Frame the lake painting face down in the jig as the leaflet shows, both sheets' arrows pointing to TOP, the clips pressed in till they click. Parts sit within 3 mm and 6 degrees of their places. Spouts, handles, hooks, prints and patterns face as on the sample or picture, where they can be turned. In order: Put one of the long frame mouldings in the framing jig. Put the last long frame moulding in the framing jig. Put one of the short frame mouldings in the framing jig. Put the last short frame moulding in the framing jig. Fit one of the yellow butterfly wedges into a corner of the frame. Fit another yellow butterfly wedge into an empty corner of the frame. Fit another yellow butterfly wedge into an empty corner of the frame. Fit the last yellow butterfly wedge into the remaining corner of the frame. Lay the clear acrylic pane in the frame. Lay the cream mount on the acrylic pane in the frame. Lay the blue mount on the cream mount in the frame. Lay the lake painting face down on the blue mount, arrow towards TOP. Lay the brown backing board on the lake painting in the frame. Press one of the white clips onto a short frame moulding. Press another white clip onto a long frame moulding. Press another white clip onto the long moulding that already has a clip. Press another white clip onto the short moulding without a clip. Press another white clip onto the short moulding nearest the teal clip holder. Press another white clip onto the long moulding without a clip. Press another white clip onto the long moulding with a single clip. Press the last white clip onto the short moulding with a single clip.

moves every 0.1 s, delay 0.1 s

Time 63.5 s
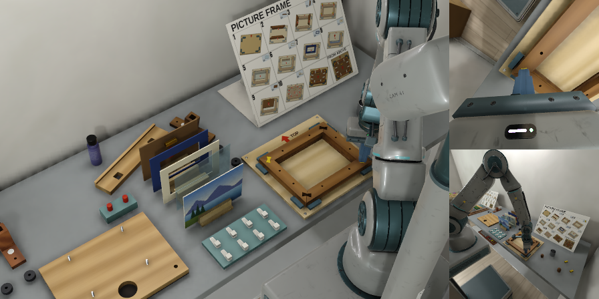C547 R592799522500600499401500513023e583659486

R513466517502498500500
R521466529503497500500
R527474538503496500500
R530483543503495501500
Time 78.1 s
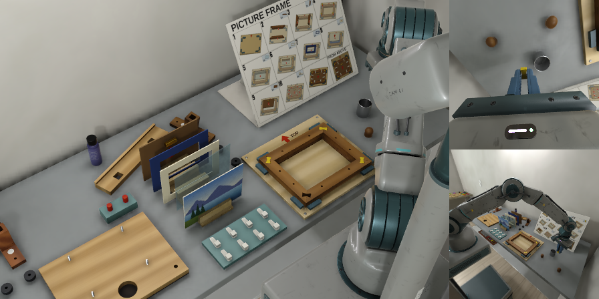C547 R608785572500600501407501464011e592675498

R466497452499482500500
R467499452499482500500
R467499452499483500500
R467499452499482500500
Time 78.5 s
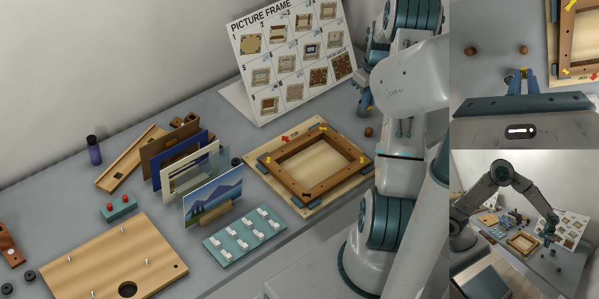C547 R595784553501600501418501442011e587662488

R467499452500482500500
R468498452500482501500
R467498452499482501500
R467498453499482500500
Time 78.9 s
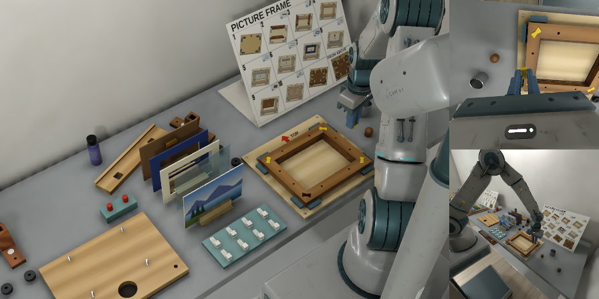C547 R582783534500600501435501424011e583653479

R467499453499483500500
R467499452500483500500
R468500452500482500500
R468505453500482500500
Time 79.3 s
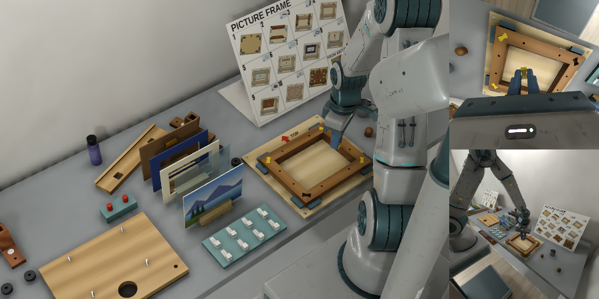C547 R568783515500600501456501410011e577646471

R469511455499483500500
R471521460499485500500
R475527465499487500500
R481527473500490500500
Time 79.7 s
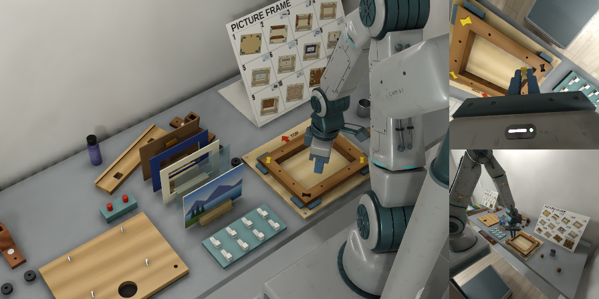C547 R556788498501600500477500403011e567647471

R488520481500493500500
R494511490
hold
hold
